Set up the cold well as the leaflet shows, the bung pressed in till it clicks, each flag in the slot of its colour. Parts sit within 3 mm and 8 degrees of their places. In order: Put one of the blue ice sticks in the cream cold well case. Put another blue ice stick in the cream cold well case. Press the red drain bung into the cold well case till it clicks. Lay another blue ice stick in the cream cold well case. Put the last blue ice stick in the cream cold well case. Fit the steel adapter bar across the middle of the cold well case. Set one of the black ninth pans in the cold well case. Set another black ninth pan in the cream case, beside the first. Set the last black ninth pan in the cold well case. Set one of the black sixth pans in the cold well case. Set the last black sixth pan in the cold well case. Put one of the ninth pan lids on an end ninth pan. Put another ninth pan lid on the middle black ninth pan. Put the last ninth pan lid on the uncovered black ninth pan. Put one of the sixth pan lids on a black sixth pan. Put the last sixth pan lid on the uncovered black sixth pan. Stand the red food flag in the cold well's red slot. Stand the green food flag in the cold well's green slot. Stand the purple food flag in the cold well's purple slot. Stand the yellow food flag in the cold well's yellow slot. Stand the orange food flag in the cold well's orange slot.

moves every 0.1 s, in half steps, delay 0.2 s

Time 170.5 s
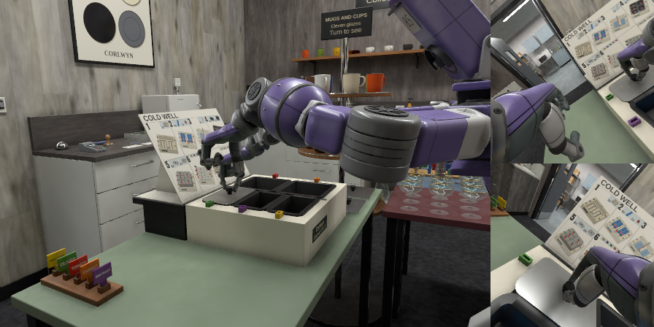C511 R483570516487599506409486539010t516528624i515561626m507545563r490543556e586523515 L480546455485599508586517452029t516484607i516422607m506457574r490460566e543518373

Rt501511497i502489497
R499498502t500504499i500496499
Rt500499500i500501500
R500494500t500499500i500501500
R500478500t500499500i500502500
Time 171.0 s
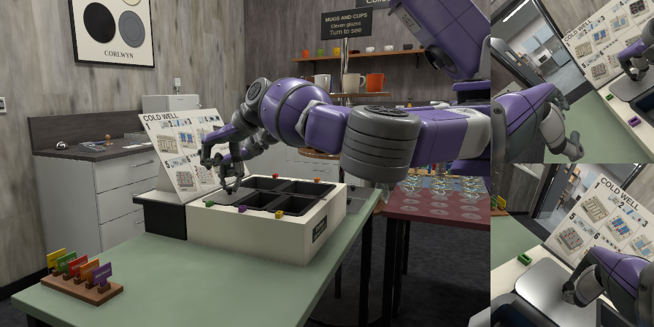C511 R483570516488599506409486539011t516527625i515562626m507545563r490543556e586523514 L480546455485599508586517452029t516484607i516422607m506457574r490460566e543518373

R502462501t500498500i500502500
R503458502t500495500i500507500m500500502r500499501
R506464506t500490500i500511500m500501504r500499505
R520486517t500488500i500514500m500500505r500497506e514486550
R540504531t500492500m499500506r500498507
